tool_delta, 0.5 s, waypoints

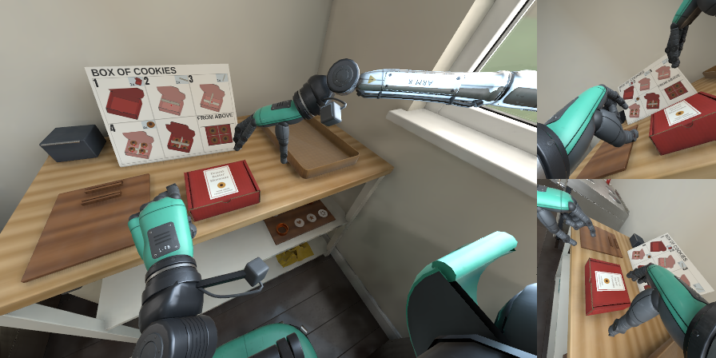R -6 261 352, -20 98 3, -97 -20 17, 96, tips 15 -12 123, 21 105 125, 4 106 126, -12 107 122, -28 105 102. L -158 297 213, -30 62 73, 32 78 -53, 29, tips 15 -16 125, 15 -78 126, 6 -43 74, -10 -40 66, -21 -38 59. Base. Camera 430, 3 71 71, 100 -5 0

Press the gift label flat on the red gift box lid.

done
